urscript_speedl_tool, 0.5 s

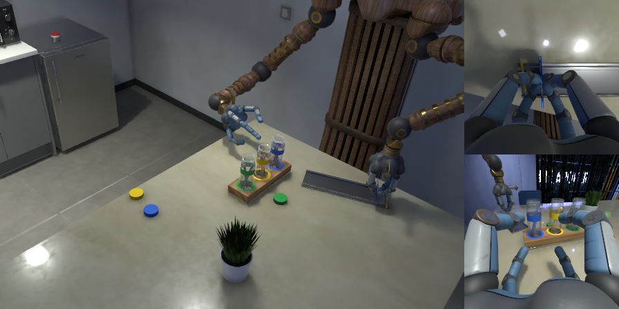R 136 994 1565, 53 0 -85, -60 70 -38, 97, tips 0 -58 179, 59 0 179, 0 58 179, -59 -1 179. L 629 1070 1294, -4 100 -4, -90 -5 -44, 7, tips 0 13 177, 14 -2 177, 1 -13 177, -13 2 176. Base. Camera 1123, 3 58 81, 100 -6 0

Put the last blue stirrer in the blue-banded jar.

speedl(in_tool([0.000, 0.000, -0.001, 0.00, 0.00, 0.00]), a=5) # right
rq_move(128) # right
set_thumb([0.000, 0.000, 0.000]) # right
set_index([0.000, 0.000, 0.000]) # right
set_middle([0.000, 0.000, 0.000]) # right
set_ring([0.000, 0.000, 0.000]) # right
speedl(in_tool([-0.047, 0.205, -0.174, -0.49, 0.26, 0.18]), a=5) # left
rq_move(255) # left
set_thumb([0.000, 0.000, 0.000]) # left
set_index([-0.002, 0.003, 0.001]) # left
set_middle([0.000, 0.000, 0.000]) # left
set_ring([0.000, -0.002, 0.000]) # left
set_base([0.000, 0.000, 0.000])
